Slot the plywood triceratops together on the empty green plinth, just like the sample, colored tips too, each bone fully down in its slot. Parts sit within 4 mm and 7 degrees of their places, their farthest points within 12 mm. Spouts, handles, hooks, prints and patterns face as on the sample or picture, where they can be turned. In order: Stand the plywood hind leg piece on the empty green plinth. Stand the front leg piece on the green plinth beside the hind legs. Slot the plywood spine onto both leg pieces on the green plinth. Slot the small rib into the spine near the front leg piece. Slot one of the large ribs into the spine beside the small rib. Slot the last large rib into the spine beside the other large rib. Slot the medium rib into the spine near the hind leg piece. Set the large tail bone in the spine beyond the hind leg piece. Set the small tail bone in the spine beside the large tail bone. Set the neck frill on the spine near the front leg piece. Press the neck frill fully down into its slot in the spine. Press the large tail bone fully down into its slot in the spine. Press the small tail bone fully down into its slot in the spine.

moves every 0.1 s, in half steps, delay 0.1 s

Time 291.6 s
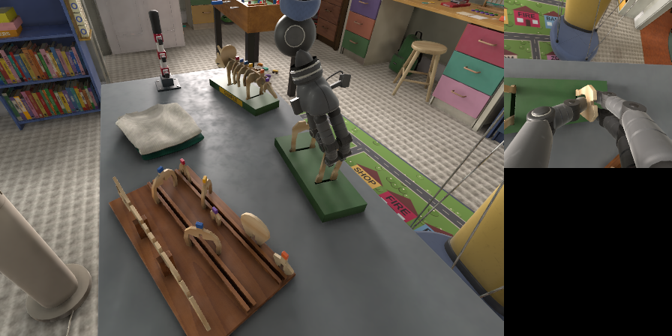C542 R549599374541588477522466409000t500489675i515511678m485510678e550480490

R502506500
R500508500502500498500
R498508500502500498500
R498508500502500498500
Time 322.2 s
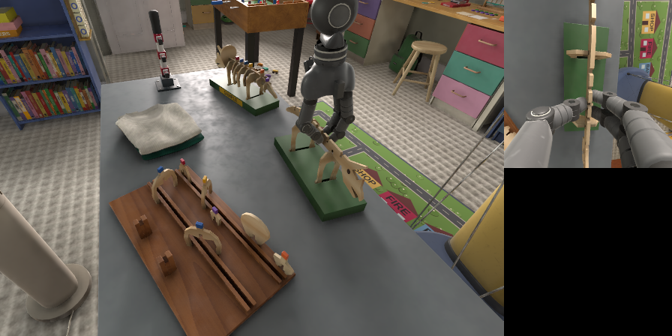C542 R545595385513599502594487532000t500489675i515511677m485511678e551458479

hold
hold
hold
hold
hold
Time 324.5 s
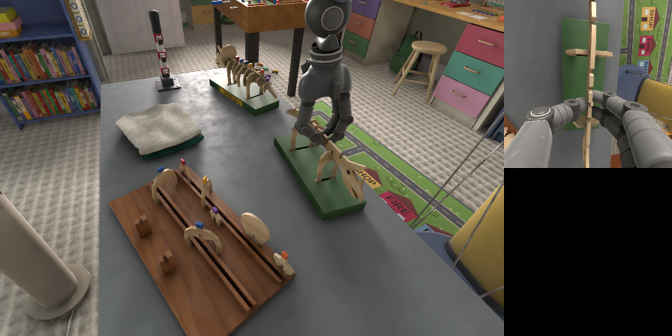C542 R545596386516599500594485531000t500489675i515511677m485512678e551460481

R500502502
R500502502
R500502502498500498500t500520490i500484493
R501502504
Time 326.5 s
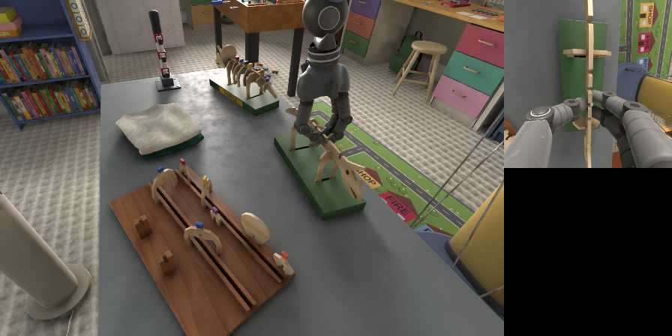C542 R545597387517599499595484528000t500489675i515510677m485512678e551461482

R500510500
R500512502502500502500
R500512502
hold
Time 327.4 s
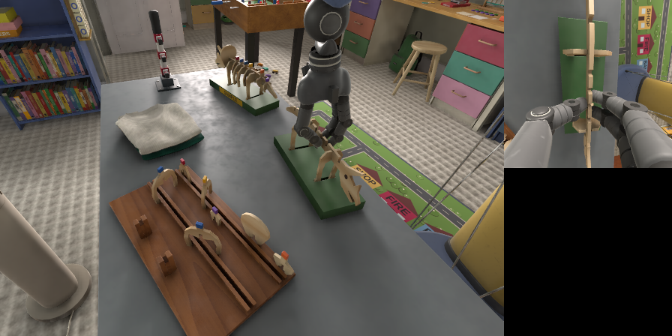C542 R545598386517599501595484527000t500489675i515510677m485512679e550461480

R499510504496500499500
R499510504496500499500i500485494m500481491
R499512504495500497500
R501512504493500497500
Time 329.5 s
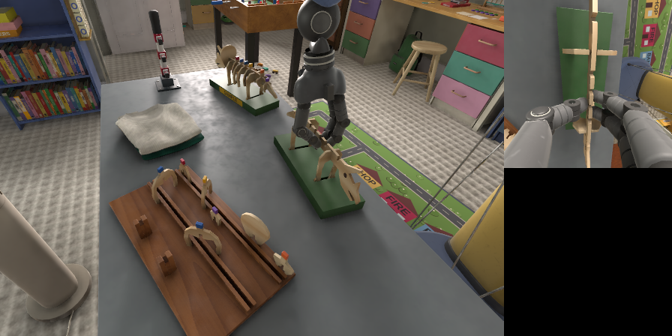C542 R545600387519598491595485529000t500490674i515511677m485513678e552465489

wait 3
R501512504
R499508504t500514494i500487495m500486494
R499506504t500505498i500495498m500495498
Rt500499500i500501500m500501500
R500508502t500498500i500502500m500502500
Rt500497500i500503500m500503500
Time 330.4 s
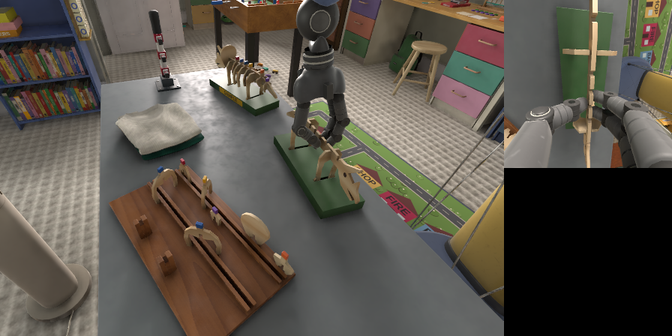C542 R545599387519598491595484529003t500489674i515513678m485515678e553465490

hold
R500502500t500498500
Ri500502500m500502500
Rt500497501i500502500
Rt500496502i500502500
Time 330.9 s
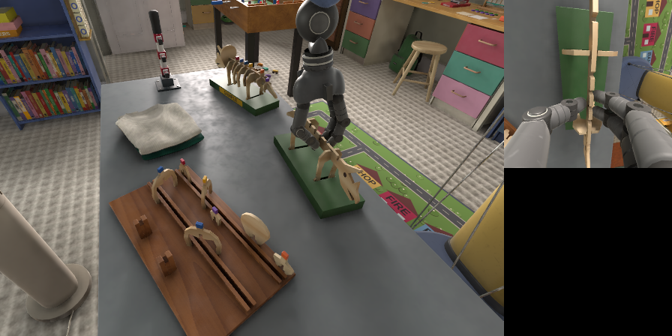C542 R545600387519598491594484529010t500485675i515517678m485518678e553465490

hold
Rt500497501
hold
R500500500t500496500i500503500m500502499
R500482500
R500462500500498500500m500502500
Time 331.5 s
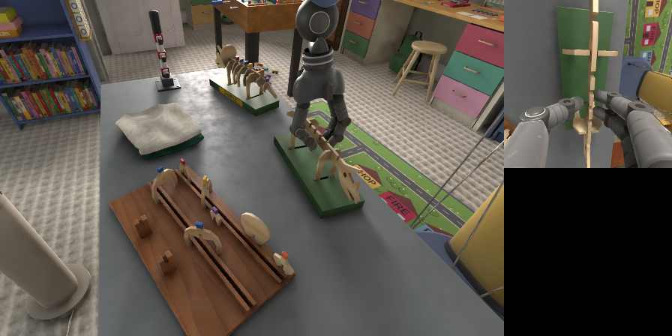C542 R545599387519598490594484529018t500479676i515519678m485519678e553465490

R500444500508484500500
R500438498519468502500e495426425
R500448492527458502500e489416388
R501464494530452503500e488422369
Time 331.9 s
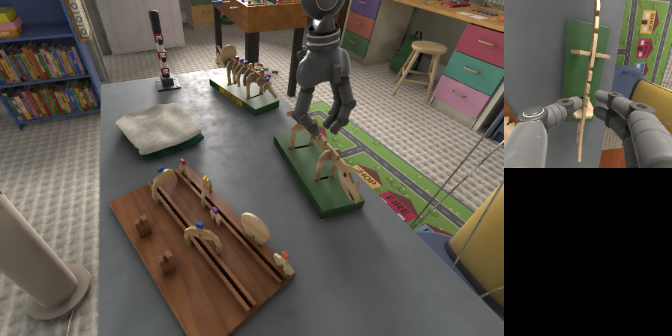C542 R545587387518598504588482544020t500478676i515520678m485520678e553452478

R501478496530450507500
R503482497531450509500
R503486497529450512500
R503486497528448514500
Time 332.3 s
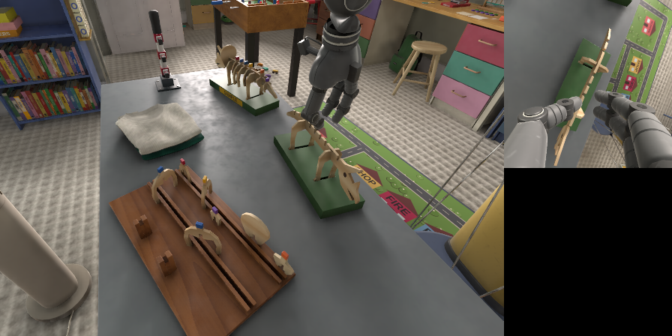C542 R545582387506596528569475568020t500478676i515520678m485520678e552440453

R506488499527448518500
R505488497525450519500e522450382
R506488499523450521500e538434372
R504490499521452522500e546436377
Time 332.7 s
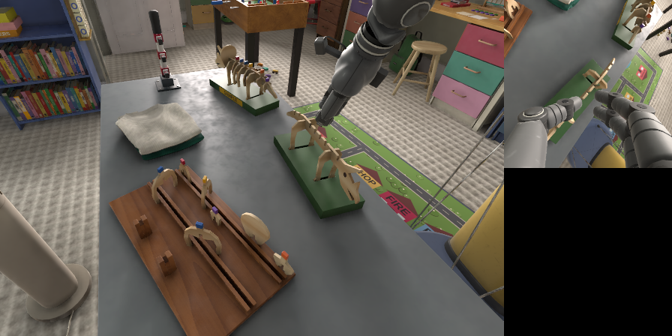C542 R545579386481588543544469584020t500478676i515520678m485520678e556430429

R504492501516462517500e535458412
R503496503509474512500
R501500504504486507500
hold
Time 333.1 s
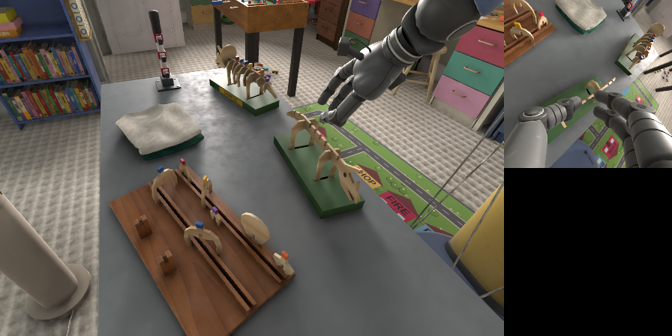C542 R545578387463582543529466589020t500478676i515520678m485520678e561424417

hold
hold
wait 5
R499502504
hold
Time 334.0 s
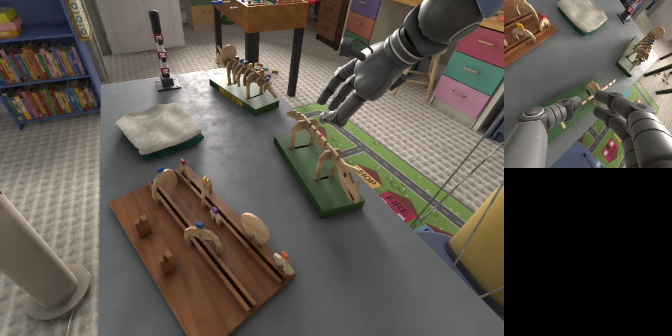C542 R545578387463582544529466589020t500478676i515520678m485520678e561424416

hold
hold
R484506500498510498500
R463508498495522497500
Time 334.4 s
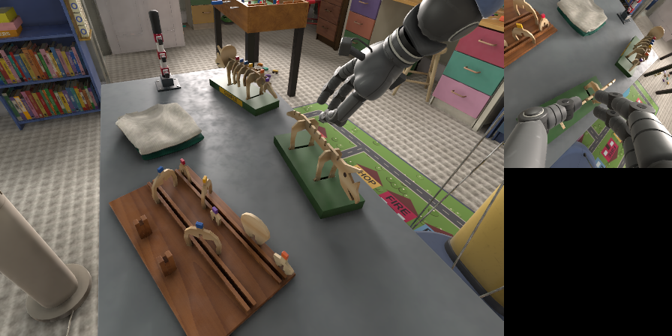C542 R544578387464582544531466589020t500478676i515520678m485520678e561425417

R436514498490536494500
R417516496488546492500
R407518497486550493500e472538539
R406518495485552495500e473542535
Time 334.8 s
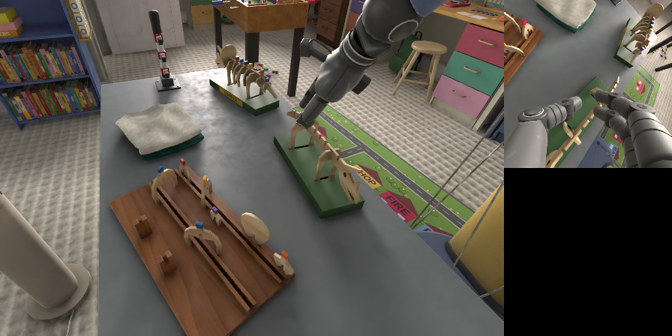C542 R529581385482587546555470578020t500478676i515520678m485520678e555432425

R406518495483552496500e473546535
R407518497483552498500e474550537
R407518499484552500500e474552531
R409520498482552502500e475552526
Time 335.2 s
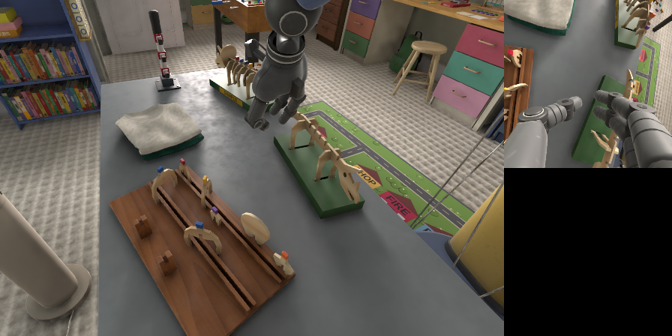C542 R510584384502592539580476554020t500478676i515520678m485520678e550442431

R409518498482554504500
R409518496483554506500
R409522496483552508500
R409522498486552509500
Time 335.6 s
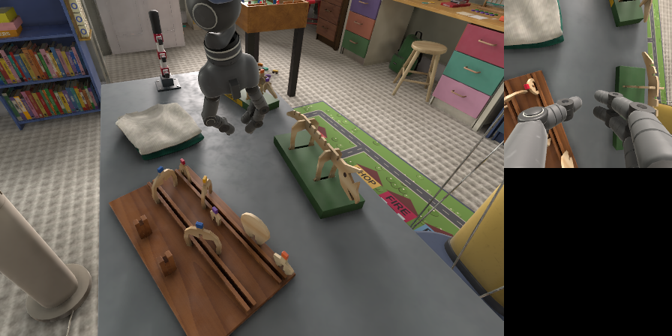C542 R491588382512596525596482521020t500478676i515520678m485520678e545454435

R412524500486552509500
R417526496486550511500
R428526498488542511500
R440524497490536510500
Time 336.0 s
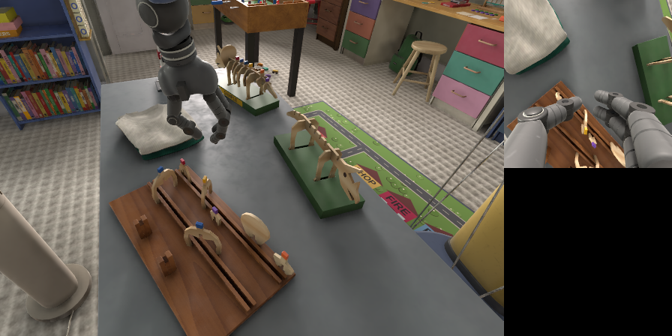C542 R474593381513598512599488488020t500478676i515520678m485520678e541467437

R446526498492532510500
R450532497494530510500
R465538498495522507500e493534497
R482540500497512505500e496524499
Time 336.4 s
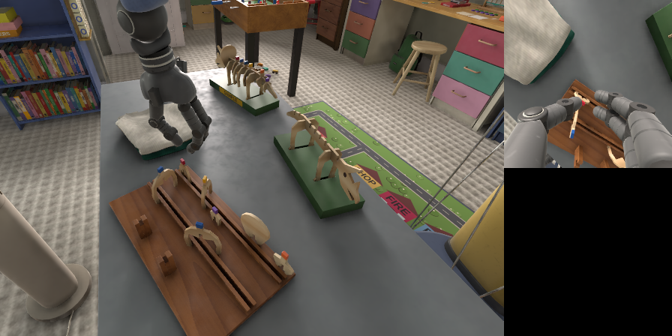C542 R463599380510599505594492467020t500478676i515520678m485520678e539476437

R494526501
R500510500
hold
R502500502
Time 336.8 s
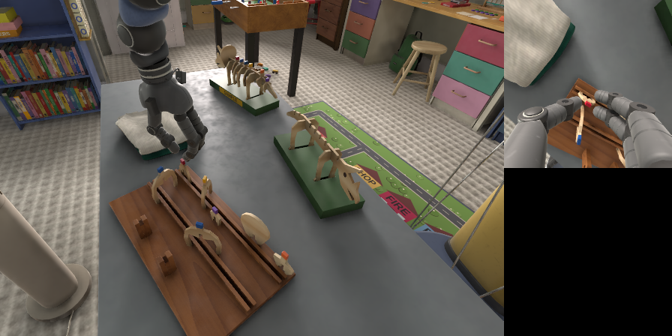C542 R463603380509599504594493466020t500478676i515520678m485520678e539477437

hold
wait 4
R502498502
hold
hold
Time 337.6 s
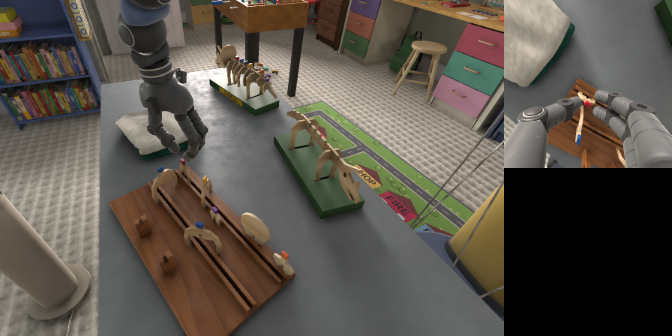C542 R463602380509600504594493466020t500478676i515520678m485520678e539477437

hold
R502510498500502500500
R501518496t500503500i500497500m500497500
R501524496498502500500t500502500i500498500m500498500
R502524498t500502500i500498500m500498500
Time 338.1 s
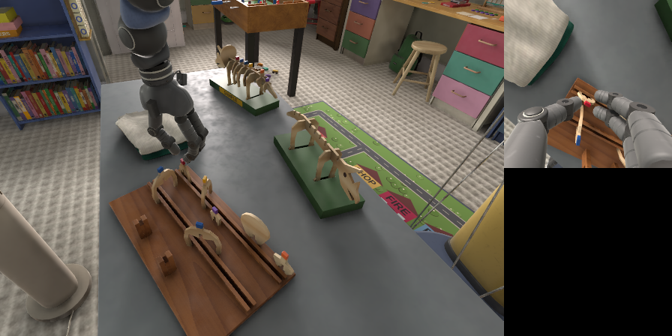C542 R463604379509599504593493465017t500479676i515519678m485519678e539479436

R502524502t500501500i500499500m500498500
R502520502t500504499i500497499m500496499
R500510502500500500500t500501500i500499500m500499500
hold
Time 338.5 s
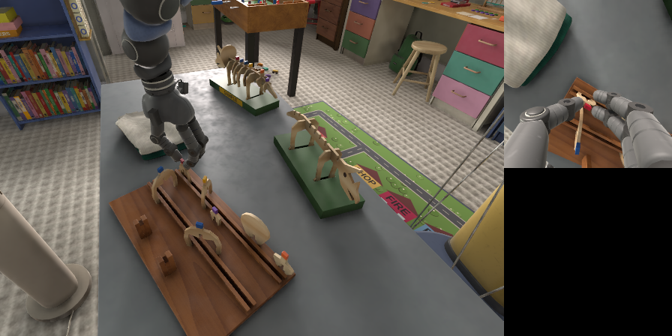C542 R463609379509600504593493465012t500482676i515517678m485516678e538482436

hold
Rt500503500i500497500m500496500
Ri500496500
Rt500504500i500496500m500495500
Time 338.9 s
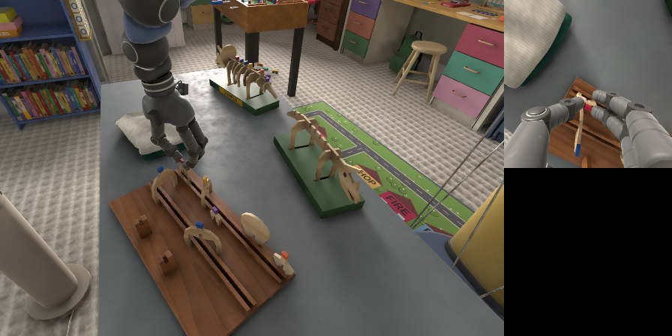C542 R463609379509600504593493465008t500484676i515515678m485514678e538482436

Rt500504500i500496500m500495500
Rt500499500i500495500m500501500
Rt500498500m500501499
Ri500495500
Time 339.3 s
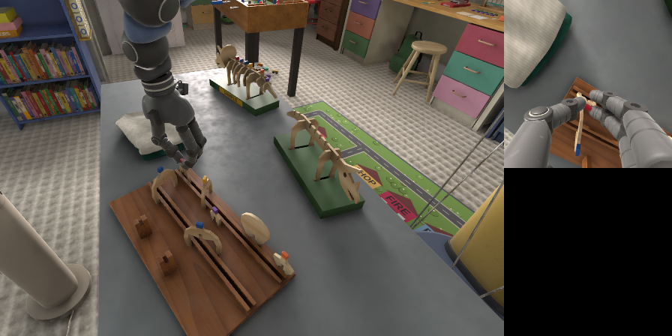C542 R463609379509600504593493465006t500484676i515510678m485514678e538482436

Rt500502499i500500499m500497499
Rt500506499i500499499m500494499
Rt500506498
hold
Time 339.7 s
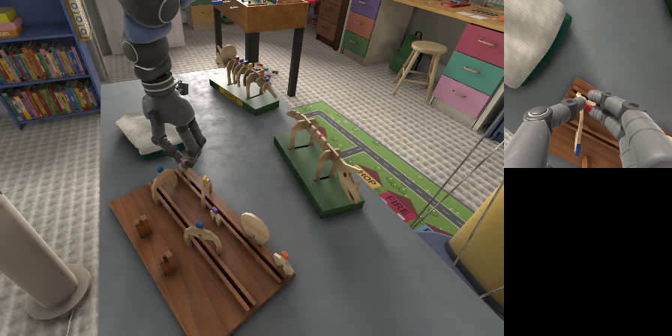C542 R463609379509600504593493465002t500486676i515509677m485513678e538482436

Ri500499500
Rt500503499m500495498
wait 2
R504480501
R513456501500496500500
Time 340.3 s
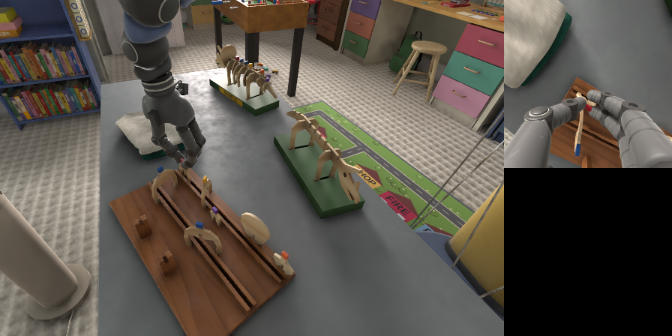C542 R463608379509600504593493465002t500486676i515508677m485513678e538481436

R540438503500484500500
R575436503500470500500
R595438505500460498500
R606444504500456498500e526418560
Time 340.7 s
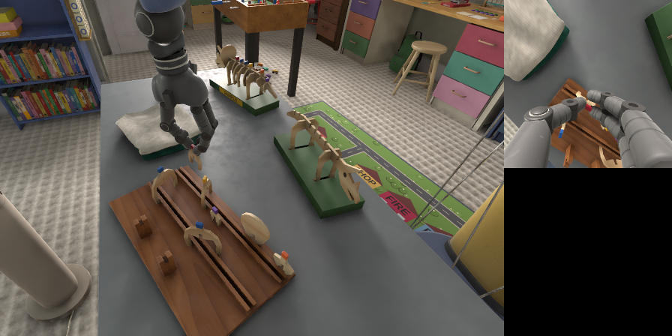C542 R475594379508600505598493483002t500486676i515508677m485513678e541467447

R608452506500454498500
R610456506499452496500
R612460505499452496500
R612460505499452496500
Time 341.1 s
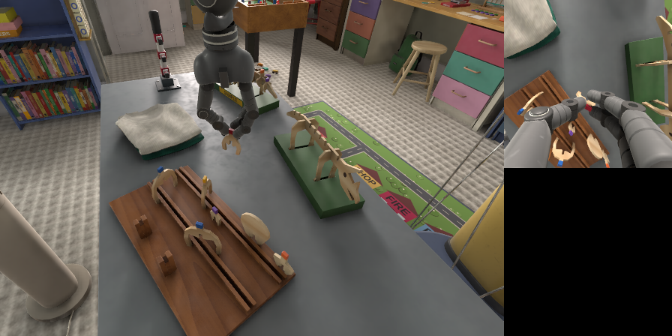C542 R498585381506600507598493516002t500486676i515508677m485513678e547453459

R614462505499452496500e528442535
R614466505501452496500e529444526
R616470504502452498500e528450524
R614476505502452498500e526458523
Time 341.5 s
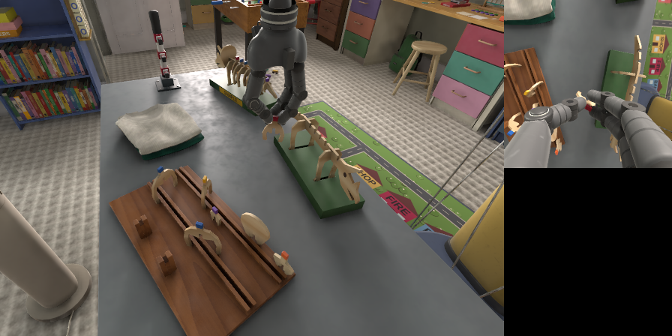C542 R521577382503600509587493549002t500486676i515508677m485513678e553442466

R604484505501456496500e521466518
R589498504499462496500e513480513
R577516503499468496500e505492505
R564530504500472498500
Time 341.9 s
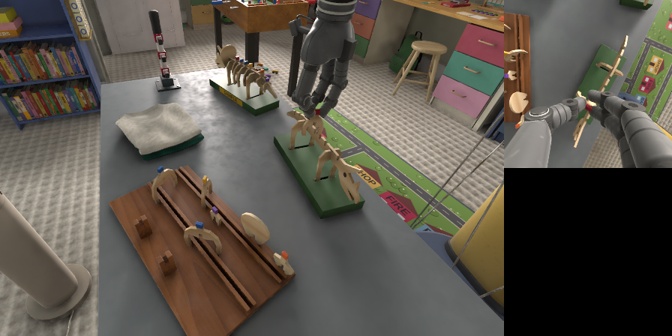C542 R540576383501600510570493571002t500486676i515508677m485513678e556437469

R540542503502482498500
R519546502
R506532501500498498500
hold
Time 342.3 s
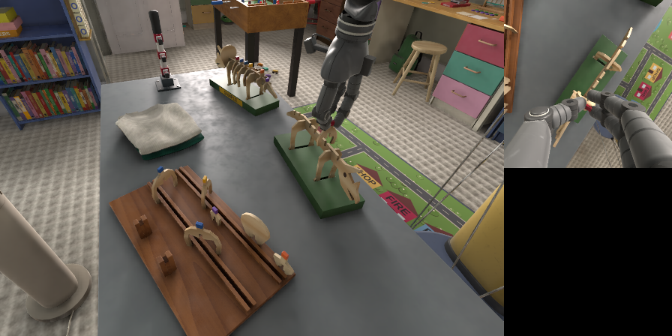C542 R546583383501599510564491577002t500486676i515508677m485513678e554441467

hold
hold
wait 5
R498504500
hold
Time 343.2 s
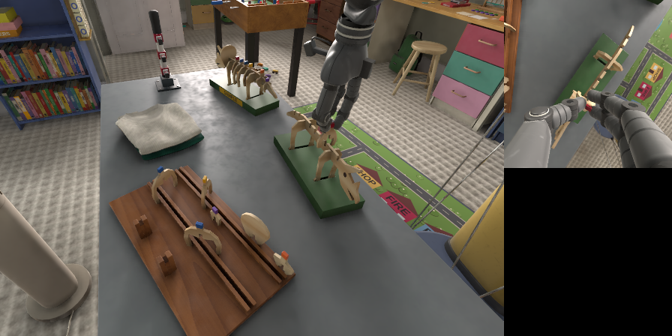C542 R546583383501600510564492577002t500486676i515508677m485513678e554441468

Rm500494498
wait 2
R500508502500502498500
R500512502501502496500e491524506
R498516502e488534511
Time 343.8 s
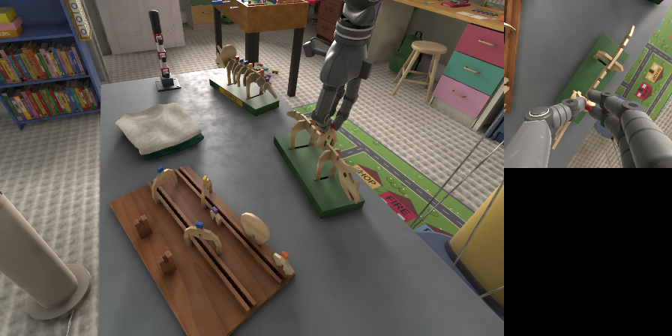C542 R546584383502599510564491576002t500486676i515508677m485512678e553443468

R498516502500502498500e488536511
R498516502e491526506
R500516500e494514499
R500518500
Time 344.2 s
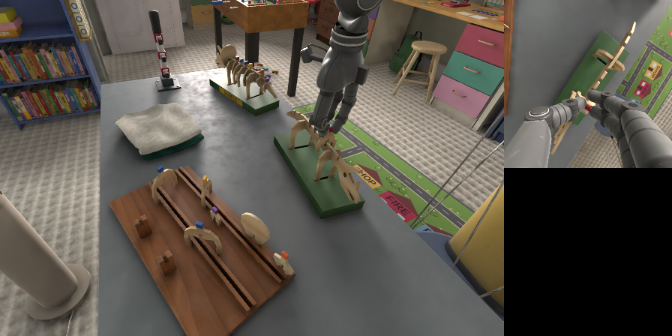C542 R546587383504599510565490576002t500486676i515508677m485512678e551449469

R502518502
hold
hold
hold
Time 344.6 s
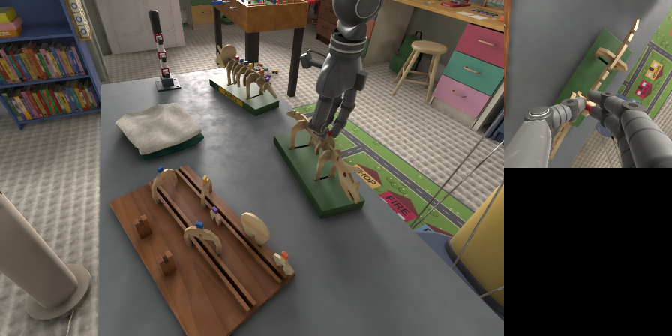C542 R546589383504599510565490576002t500486676i515508677m485512678e550450469

hold
hold
R500506502500500498500
R501508504
R501514504498500498500
